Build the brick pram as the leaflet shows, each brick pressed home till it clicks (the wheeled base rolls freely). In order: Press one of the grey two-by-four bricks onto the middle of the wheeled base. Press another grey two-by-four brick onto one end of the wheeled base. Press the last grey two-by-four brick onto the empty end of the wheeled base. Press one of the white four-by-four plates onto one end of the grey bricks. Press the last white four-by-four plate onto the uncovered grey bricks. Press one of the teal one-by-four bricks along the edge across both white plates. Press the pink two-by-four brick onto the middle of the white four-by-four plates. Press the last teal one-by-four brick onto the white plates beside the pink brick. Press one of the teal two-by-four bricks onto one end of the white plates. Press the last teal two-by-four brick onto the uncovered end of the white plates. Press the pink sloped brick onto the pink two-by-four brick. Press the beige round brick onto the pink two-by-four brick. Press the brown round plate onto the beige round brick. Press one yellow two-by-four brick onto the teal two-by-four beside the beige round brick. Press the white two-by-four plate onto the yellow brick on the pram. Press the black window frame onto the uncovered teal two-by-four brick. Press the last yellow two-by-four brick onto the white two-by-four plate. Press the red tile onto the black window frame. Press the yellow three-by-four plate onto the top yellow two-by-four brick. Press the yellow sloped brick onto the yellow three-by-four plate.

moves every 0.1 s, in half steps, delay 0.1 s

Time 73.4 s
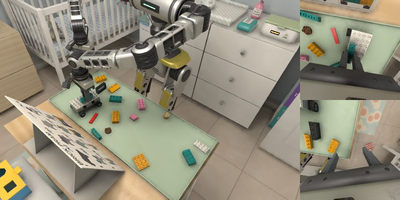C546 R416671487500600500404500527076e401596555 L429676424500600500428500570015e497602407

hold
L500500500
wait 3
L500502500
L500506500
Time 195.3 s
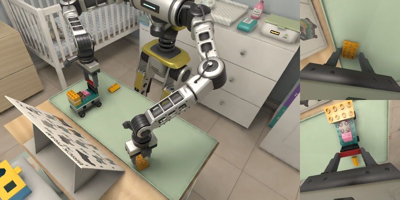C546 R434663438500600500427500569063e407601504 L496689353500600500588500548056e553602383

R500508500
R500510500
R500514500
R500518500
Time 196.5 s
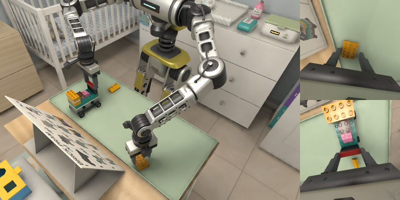C546 R434666437499600499427500569063e407602504 L496689353500600500588500548056e553602383

R500502500
hold
hold
hold
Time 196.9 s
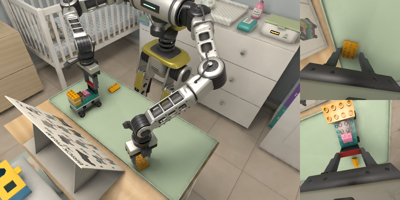C546 R434666437500600500427500569063e407602504 L496689353500600500588500548056e553602383

R500502500500500500512
hold
hold
hold
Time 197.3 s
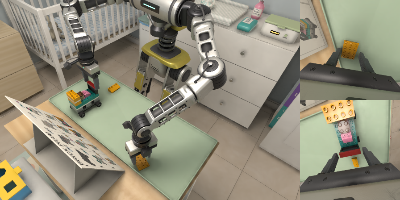C546 R434666438500600500427500569075e407602504 L496689353500600500588500548056e553602383

R500496500
R500476500500506500500
R504458504500514500500
R516466518500522500500
R528484532500532500500
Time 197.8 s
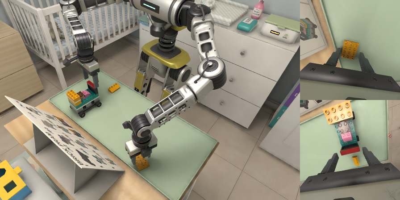C546 R434661438500600500431500572075e407600504 L496689353500600500588500548056e553602383

R533504541500536500500
R535518543500536500500
R535524543500536500500
R535524543500538500500
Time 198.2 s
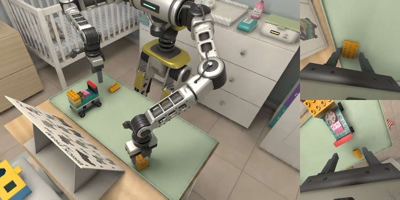C546 R441661446500600500452500588075e405601508 L496689353500600500588500548056e553602383

R535524545500538500500
R535524543500536500500
R535524543500536498500
R535524543500536498500
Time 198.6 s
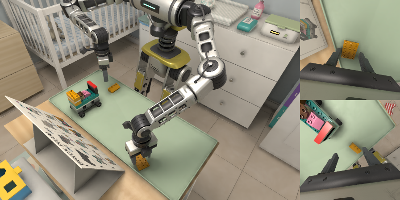C546 R449666456499600500478500598075e404605513 L496689353500600500588500548056e553602383

R529520534502530500500
R522516526502522500500
R512508514500512500500
hold
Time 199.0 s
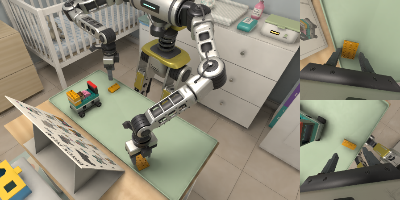C546 R455671464500600500501500600075e405610515 L496689353500600500588500548056e553602383

hold
hold
L500514498
L498528496
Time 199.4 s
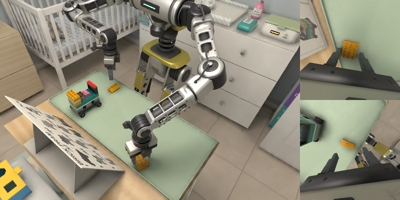C546 R455671465500600500503500600075e405610516 L496689353500600500588500548056e553602383

L498526498
L498516498
hold
hold
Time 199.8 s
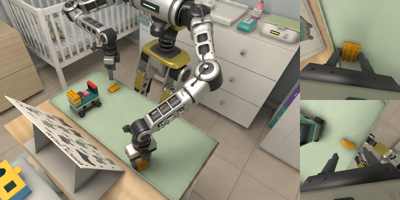C546 R455671465500600500503500600075e405610516 L496694352500600500588500548056e551605384

hold
L500500500500500500481
hold
hold
hold
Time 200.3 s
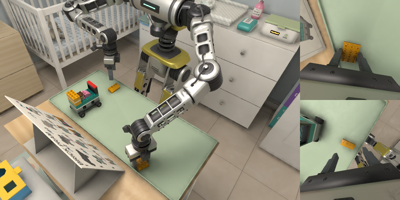C546 R455671465500600500503500600075e405610516 L495694352500600500588500548047e550605384

L498486504
L494460508500498500500
L476446522500496500500
L453450543500494500500
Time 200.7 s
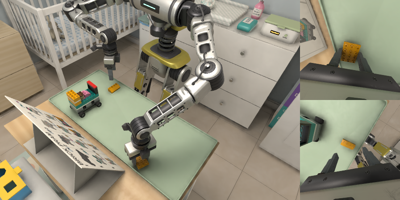C546 R455671465500600500503500600075e405610516 L495690353500600500587500549047e552603383

L435460559500492500500
L429466565500492500500
L429470565500492500500
L429470565500492500500
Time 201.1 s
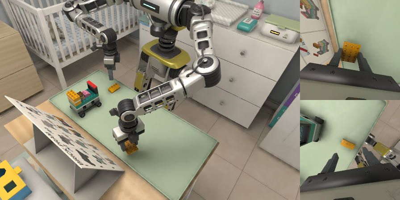C546 R455671465500600500503500600075e405610516 L482681364500600500584500554047e546599383

L427470565500492500500e442486509
L429470567502492500500e440484511
L429470565502492500500
L429470565500492500500
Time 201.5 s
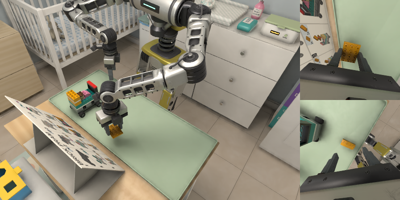C546 R455671465500600500503500600075e405610516 L465674379500600500581500559047e534597384

L429470565500492500500
L429470565500492500500
L429470565500492502500
L429470567500492502500
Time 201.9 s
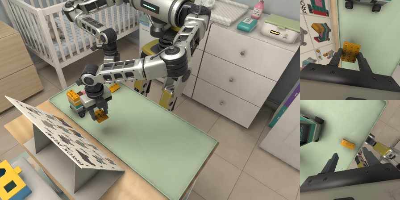C546 R455671465500600500503500600075e404610515 L449667393500600500577500564047e519595390

L429470565500492500500
L429470565500492500500
L429470565500492500500
L429470565500492500500
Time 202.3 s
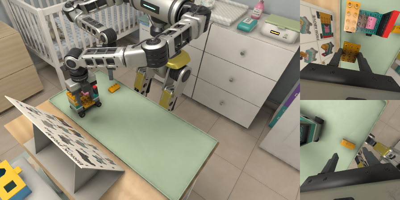C546 R455671465500600500503500600075e404610515 L433661407500600500573500569047e503593399

L439480557500494502500
L455498541500496502500
L474512524500496500500
L490516510
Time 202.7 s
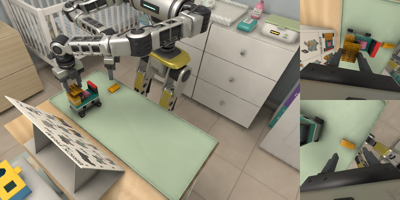C546 R455671465500600500503500600075e404610515 L419657419500600500569500572047e491593413

L498516500
L500514498
L500512500
hold
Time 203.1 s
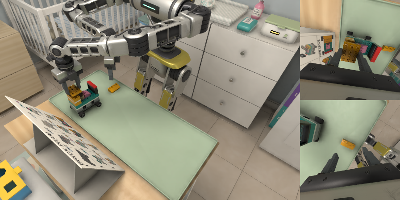C546 R455671465500600500503500600075e405610515 L418660420500600500569500573047e489595416

L500504500
hold
hold
hold
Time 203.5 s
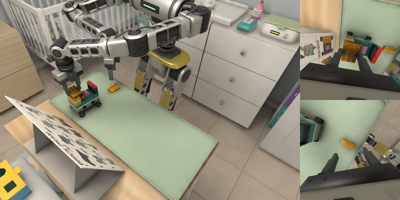C546 R455671465500600500503500600075e404610515 L418661420500600500569500573047e489595416

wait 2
L500502498
L500504500
L500506500
L500508500
L500508500
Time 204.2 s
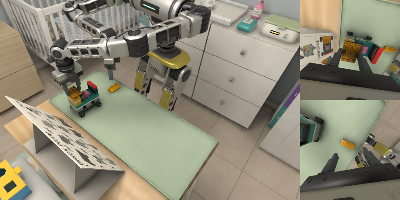C546 R455671465500600500503500600075e404610515 L418662420500600500569500573047e489596416

L500508500
L500512500
L500516500
L502524500
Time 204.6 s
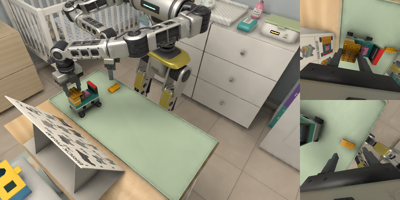C546 R456671465500600500503500600075e404610516 L418663420500600500569500573047e489597416

L502530500
L502532502
L502530502
L502522502
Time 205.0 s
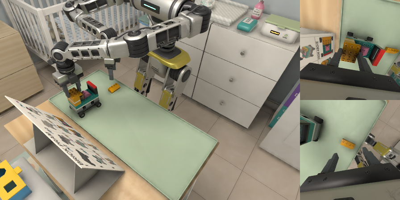C546 R456671465500600500503500600075e405610516 L417664420499600500569501573047e489597417

L504512502
L504508502
L502504502
L502502500
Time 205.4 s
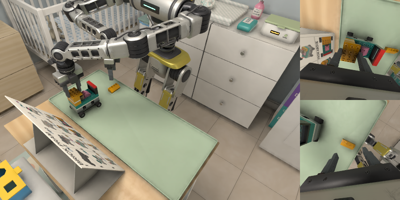C546 R455671465500600500503500600075e404610515 L418664420499600500569501573047e489597416

hold
hold
hold
hold
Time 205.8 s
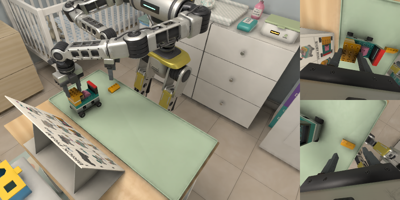C546 R455671465500600500503500600075e404610516 L418664420500600500569500573047e489597416

L500502500500500500510
L500502500500500500509
hold
R500504498500506500500 L502484500
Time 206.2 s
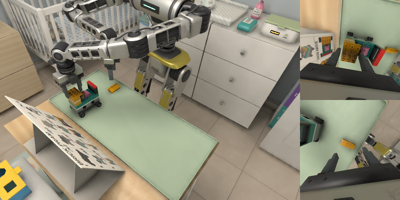C546 R455671465500600500503500600075e404610515 L418664420500600500569500573056e489597416

R502510498500514500500 L504458500
R502516498500522500500 L524458486
R502522496500530500500 L554478469
R502524494500534500500 L573500457
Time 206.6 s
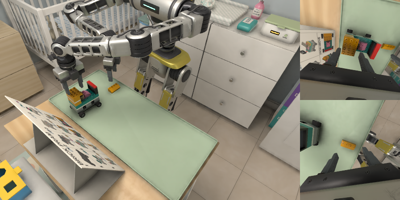C546 R456673464500600500516500599075e405612515 L422658418500600500569500573056e492593412

R502524494500532500500 L579514455
R500524496500532500500 L583520455
R500522498500534500500 L583522455500498498500
R502522496500534500500 L581524453
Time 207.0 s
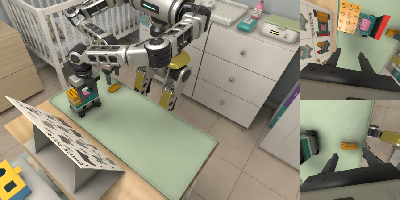C546 R456679463500600500540500591075e407616515 L440660408499600500568501573056e508592396

R500524496500532500500 L581524455
R500522498500528500500 L581522455e579496463
R500518500500524500500 L581522455
R502514500500516500500 L581522455
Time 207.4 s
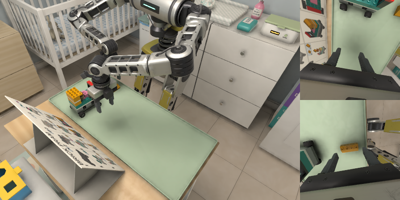C546 R456684463500600500561500579075e408620516 L458665399499600500568501573056e525593387

R500512500 L581524453
R500510500500502500500 L571520459
L556516471
R500500500 L534508483
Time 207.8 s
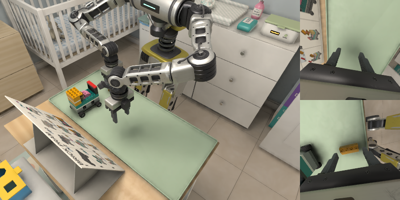C546 R456686463500600500565500576075e409622517 L475670390500600500568500573056e542593383

L512502492
hold
hold
R500504500
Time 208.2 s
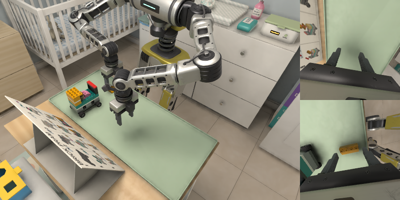C546 R456686463500600500565500576075e409622517 L478671388500600500568500573056e547594382

R500520498
R498536496
R498534496
R500522500
